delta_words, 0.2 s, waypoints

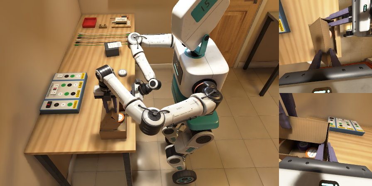R -140 884 769, -86 51 -4, -4 0 100, 14. L -155 807 642, 1 100 0, 100 -1 3, 33. Base. Camera 990, 0 73 69, 100 1 0

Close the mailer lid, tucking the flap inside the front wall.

R right 17 up 10 L down 1 tipaway 0 close 1
